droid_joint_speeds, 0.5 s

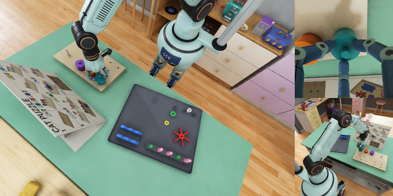R joints 23 39 94 6 40 -80, 472 -211 75, -1 1 -100, 60 80 1, 34, tips 0 -25 147, 22 13 147, -21 12 146. Torso joints 274. Base. Camera 697 154 688, -41 -13 -90, -57 81 14

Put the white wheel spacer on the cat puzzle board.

[-0.07, -0.16, 0.15, -0.01, 0.01, 0.06, 0.79, 0.000, 0.005, -0.001, -0.008, -0.005, -0.003, 0.006, -0.004, -0.001, 0.000, 0.000, 0.000, 0.000]
